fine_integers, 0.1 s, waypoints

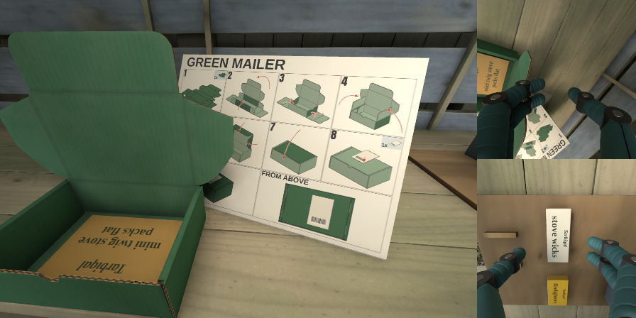R 238 -623 886, 0 1 -100, 93 -37 -1, 83, tips 0 -51 145, 12 49 146, -12 49 146. L 598 194 1067, 36 -24 -90, 93 0 38, 30, tips 0 24 146, 12 -23 146, -12 -23 147. Base. Head -20 30. Camera 193 -31 1060, 81 -30 -50, -34 -94 0
23841,-62345,88604,-25975,-17555,-1,8277,0,-5084,14515,1152,4879,14616,-1151,4928,14645,59782,19362,106701,19507,18594,1355,3008,0,2429,14569,1151,-2296,14632,-1152,-2284,14654,0,0,0,-3492,5258

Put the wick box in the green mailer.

23891,-63362,85733,-26455,-17050,28,8312,0,-5181,14556,1152,4912,14615,-1152,4876,14641,59787,19470,106641,19514,18666,1364,2971,0,2430,14574,1152,-2268,14677,-1152,-2218,14632,7,6,0,-3459,5276
